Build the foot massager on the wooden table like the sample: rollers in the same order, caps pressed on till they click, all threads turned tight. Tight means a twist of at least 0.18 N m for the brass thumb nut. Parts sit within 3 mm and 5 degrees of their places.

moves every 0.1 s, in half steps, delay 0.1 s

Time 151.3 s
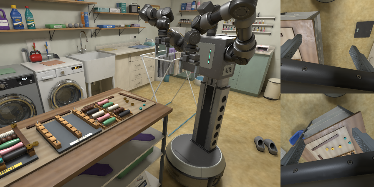C523 R538562571500600500555500416110e511488628 L572578504500600500555500416110e611483460

hold
B500500502
B500500508
B500500517
B500500527
L502500498 B500500535
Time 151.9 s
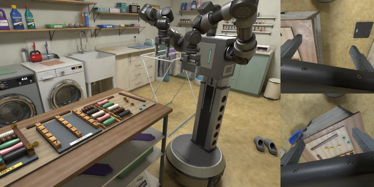C523 R539562568500600500557500418110e509488623 L574578502500600500557500418110e616483459

B500500542
R502500498 B500500550
L502500500 B500500557
B500500564
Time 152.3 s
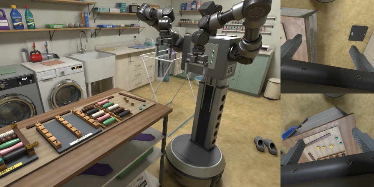C523 R541562556500600500567500426110e504488605 L584578495500600500567500426110e633483458

B500500570
B500500575
L502500500 B500500579
B500500582
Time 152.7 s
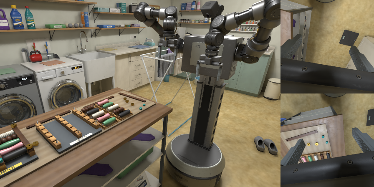C523 R546562540500600500579500438110e502488585 L600578488500600500579500439110e651483459

R502500500 B500500585
B500500588
B500500587
R500498500 B500500589
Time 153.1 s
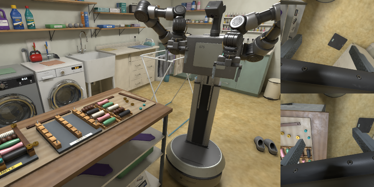C523 R560562517500600500592500462110e506488544 L625578481500600500592500462110e686483469

B500500588
B500500585
B500500584
B500500580
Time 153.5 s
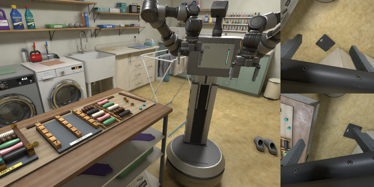C523 R577562500500600500599500486110e518488514 L649578482500600500599500486110e711483485

B500500576
B500500570
R498500502 B500500565
B500500559
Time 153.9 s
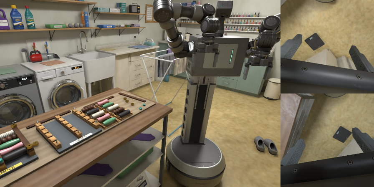C523 R595562490500600500600500507110e533488492 L669578487500600500600500507110e728483502

B500500552
B500500544
R498500500 B500500536
B500500528
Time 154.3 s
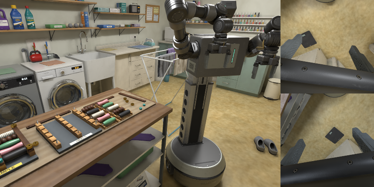C523 R608562485500600500598500521110e545488479 L682578493500600500598500521110e737483515

B500500519
B500500510
R498500500 L498500498
hold
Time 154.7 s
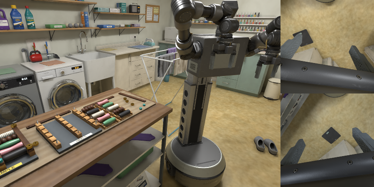C523 R612562484500600500597500526110e549488476 L686578495500600500597500526110e740483519

hold
hold
hold
hold
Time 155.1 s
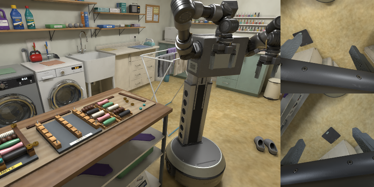C523 R612562484500600500597500526110e549488476 L686578495500600500597500526110e739483519

B507500498
B519500496
B533500492
B545500489
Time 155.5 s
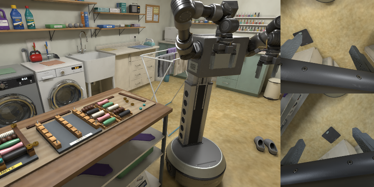C523 R612561481500600499597500525110e550488470 L686577492500600499597500525110e740483511

B555499486
B562499484
B567499483
B567499485
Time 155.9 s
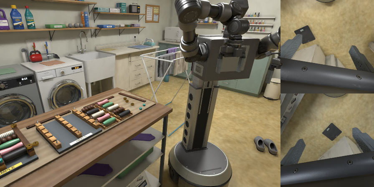C523 R614562458500600500598500521110e551488450 L688578466500600500598500521110e743483483

B564499484
B559499486
B550499488
B539500491
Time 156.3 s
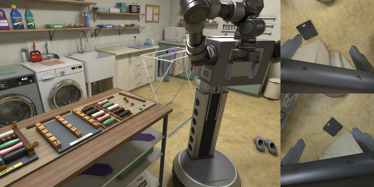C523 R615562434500600500599500517110e551488430 L689578439500600500599500517110e745483455

B525500494
B512500497
B504500494
B503500488
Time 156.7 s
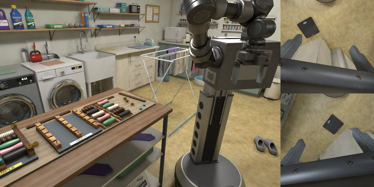C523 R615562425500600500599500515110e551488425 L689578429500600500599500515110e745483447

B506500478
B509500467
L496502493 B511499458
R498502498 B514499448
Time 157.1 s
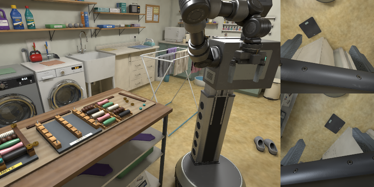C523 R609562426500600500600500508110e544488430 L684578424500600500600500508110e739483435

R496500503 B516499442
B519499435
B520499428
R498500498 B522498422
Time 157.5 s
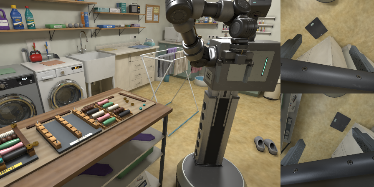C523 R594562428500600500600500491110e530488443 L667578413500600500600500491110e723483413

B523498418
L496500501 B523498418
B523498416
B524498414
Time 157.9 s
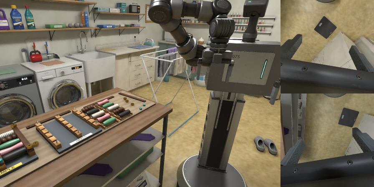C523 R574562433500600500595500468110e516488464 L642578401500600500595500468110e696483389

B524498415
B523498417
B522498419
B521498425
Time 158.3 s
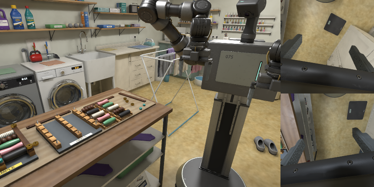C523 R557562443500600500584500446110e508488488 L615578396500600500584500446110e664483371

B520498431
B518498436
B516499444
B513499453
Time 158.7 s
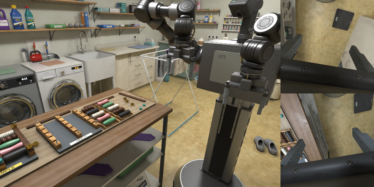C523 R546562454500600500573500432110e505488502 L595578397500600500573500432110e643483364

B511499460
R504500499 L504498499 B508499469
B506499479
B503499490
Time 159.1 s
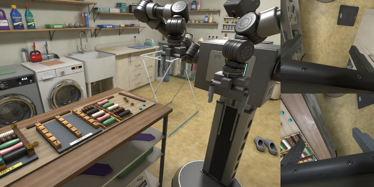C523 R539562462500600500564500423110e505488515 L581578399500600500565500424110e624483361

R502498498
R502498498 L504500499
hold
hold
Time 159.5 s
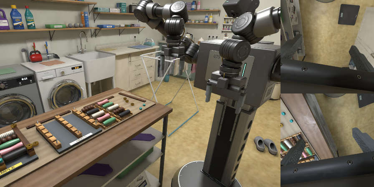C523 R539562462500600500564500423110e505488516 L580578399500600500564500423110e623483360

L498500500
hold
hold
hold
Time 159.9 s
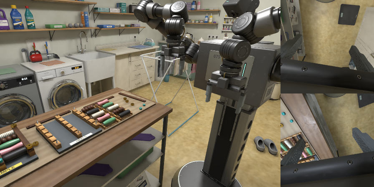C523 R538562462500600500564500423110e505488516 L580578400500600500564500423110e623483360

B502500499
B510500496
B524500491
B540500488
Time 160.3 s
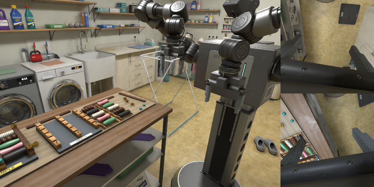C523 R537561463500600500562500422110e504488516 L578578399499600500562500422110e621483360

B552500487
B560500484
B562500480
B559500480
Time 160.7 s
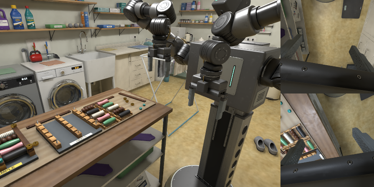C523 R515562452500600500558500418110e486488509 L552578387500600500558500419110e593483345

B552500481
B540500485
B526500490
B512500495
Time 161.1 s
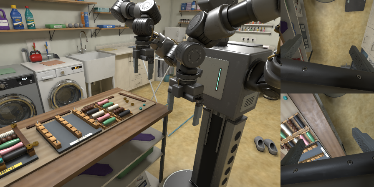C523 R500562447501600500554500416110e474488504 L534578380500600500554500416110e574483336

hold
hold
hold
hold
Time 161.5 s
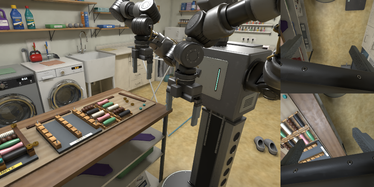C523 R501562447500600500554500416110e473488504 L535578380500600500554500416110e573483336

hold
hold
hold
hold
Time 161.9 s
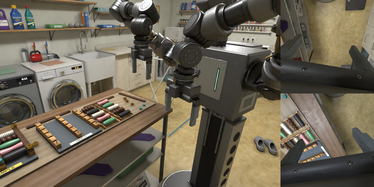C523 R500562447500600500554500416110e474488504 L534578380500600500554500416110e573483336

hold
hold
B503500494
B510500480
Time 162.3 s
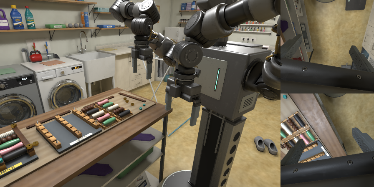C523 R500562447500600500554500416110e474488504 L534578380500600500554500416110e572483336

B520499461
R494502501 B527499446
L490502502 B532498439
B531498441
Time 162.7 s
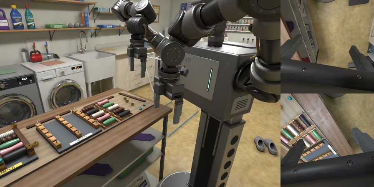C523 R492562456500600500542500409110e473488516 L515578385500600500542500409110e548483336

B527499449
B518500467
B508500484
hold
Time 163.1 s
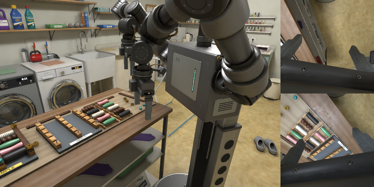C523 R485562463500600500532500405110e473488525 L501578390500600500532500405110e528483338

hold
hold
L498500500
hold
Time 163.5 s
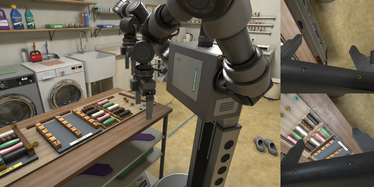C523 R486562463500600500532500405110e474488525 L502578390500600500532500405110e528483338

hold
hold
hold
hold
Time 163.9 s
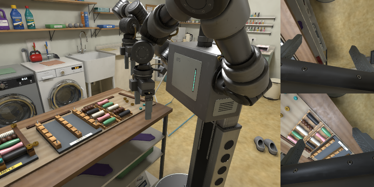C523 R486562463500600500532500405110e474488525 L502578390500600500532500405110e528483338

hold
B500500498
B500500494
B500500487
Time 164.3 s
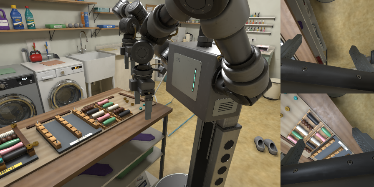C523 R486562464500600500531500405110e474488526 L501578390500600500531500405110e528483338

B500500479
B500500470
B500500463
R500500502 L498500502 B500500457
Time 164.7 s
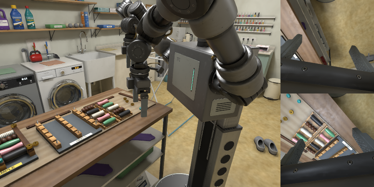C523 R487562471500600500524500403110e481488534 L497578397500600500524500403110e519483343

B500500452
B500500445
R500500502 B500500438
B500500434
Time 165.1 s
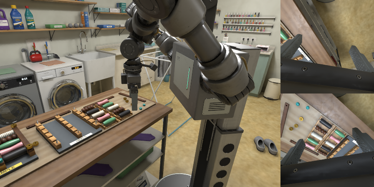C523 R492562485500600500509500400110e495488548 L491578410500600500509500400110e504483353

B500500429
B500500424
L502500502 B500500419
B500500417
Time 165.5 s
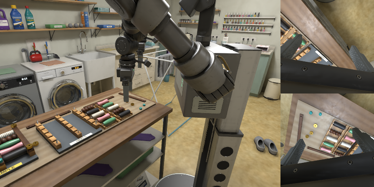C523 R503562503500600500487500401110e519488564 L485578430500600500487500401110e487483372

R502500502 B500500415
L500498500 B500500412
B500500412
B500500411
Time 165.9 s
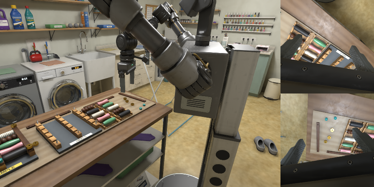C523 R519562521500600500463500407110e550488576 L484578454500600500464500407110e471483397

B500500410
B500500411
B500500412
B500500414
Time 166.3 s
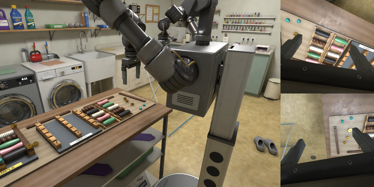C523 R540562534500600500441500419110e584488579 L490578478500600500441500419110e463483426

B500500416
B500500419
B500500422
B500500426
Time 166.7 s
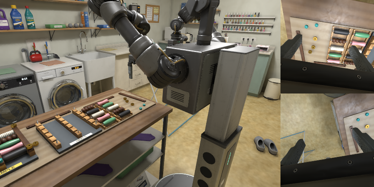C523 R562562541500600500424500435110e615488575 L500578499500600500424500435110e461483454

B500500431
B500500436
B500500442
R498498498 B500500448
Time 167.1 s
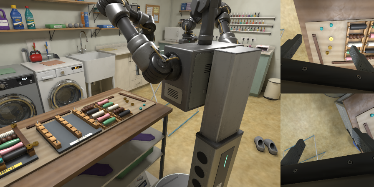C523 R580562543500600500413500450110e638488567 L511578513500600500413500450110e465483476

B500500455
L498500498 B500500461
B500500468
B500500475
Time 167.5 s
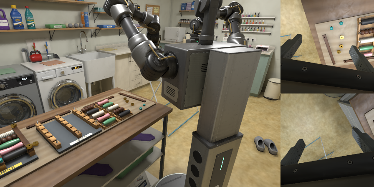C523 R591562542500600500408500461110e652488559 L519578520500600500408500460110e469483489

R498500498 B500500483
L498500498 B500500491
hold
R498500500
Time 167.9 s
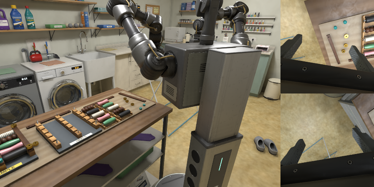C523 R594562542500600500407500464110e655488557 L521578522500600500407500464110e470483493

hold
hold
hold
R500496500 L500496500
R500486500e500486500 L500486500e500488500
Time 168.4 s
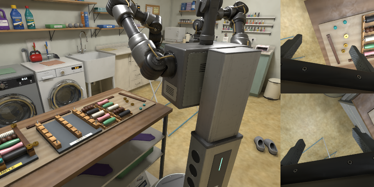C523 R594562542500600500407500464110e655488557 L521578522500600500407500463110e470483493

R500472500e500472500 L500472500e500472500
R500456498e500458500 L500456500e500458500
R500446498e501452496 L500446498e501450494
R500446500e501450496 L500446498e501450496
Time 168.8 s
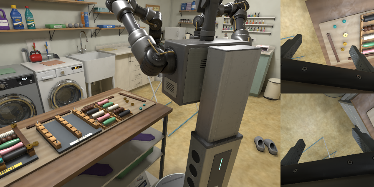C523 R593555542500600500407500464110e655483557 L521571522500600500407500463110e470478492

R500450500e502452498 L500450500e500452498
R500454500e500454500 L500454500e500456500
R500456500e500456500 L500456502e500456500
R500458500e500456500 L500458500e500456502
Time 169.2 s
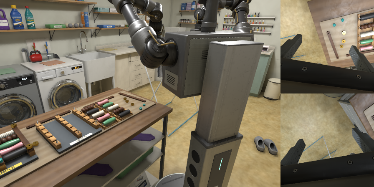C523 R593544542500600500407500464110e655471556 L521560522500600500407500463110e470466491

R500458500e500456502 L500458500e500456502
R500456500e500456502 L500458498e500456502
R500462500e499460504 L500462500e501458504
R500476500e497470507 L500476500e500470508
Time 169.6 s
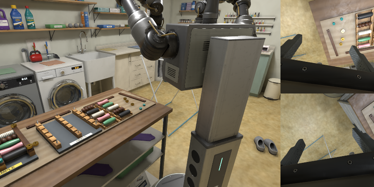C523 R593536542500600500407500464110e655462556 L521552522500600500407500463110e470457492

hold
hold
L500500500
hold
